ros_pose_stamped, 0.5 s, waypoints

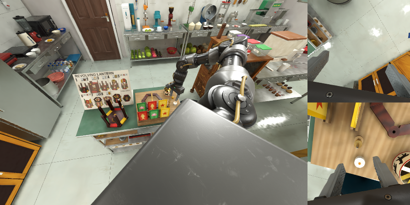R 338 -587 122, 1 10 -100, 98 -20 -1, 54. L 483 409 499, 0 0 -100, 0 100 0, 110. Base. Head -49 51. Camera 99 -58 740, 41 -48 -78, -76 -65 0
right_pose: {position: {x: 0.3376, y: -0.5866, z: 0.1218}, orientation: {x: -0.773, y: -0.632, z: -0.036, w: 0.033}}
right_gripper: {position: 0.0541}
left_pose: {position: {x: 0.4830, y: 0.4088, z: 0.4987}, orientation: {x: 0.000, y: 1.000, z: 0.000, w: 0.000}}
left_gripper: {position: 0.1100}
base: {forward: 0.0000, left: 0.0000, turn_left: 0.000}
head: {pan: -0.863, tilt: 0.892}

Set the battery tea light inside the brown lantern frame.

right_pose: {position: {x: 0.3224, y: -0.6214, z: 0.0727}, orientation: {x: -0.814, y: -0.578, z: -0.042, w: 0.030}}
left_pose: {position: {x: 0.4832, y: 0.4091, z: 0.4984}, orientation: {x: 0.000, y: 1.000, z: 0.000, w: 0.000}}
